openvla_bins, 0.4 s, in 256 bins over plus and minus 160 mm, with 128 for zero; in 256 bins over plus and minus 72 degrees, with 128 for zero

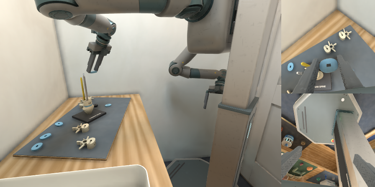R 527 109 998, -28 95 -15, 70 9 -71, 128. L -282 -140 826, -46 73 51, 48 -28 83, 46. Base. Camera 1192, -2 -95 -31

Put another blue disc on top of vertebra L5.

128 128 128 128 128 128 255 110 134 83 127 132 130 71 128 128 128
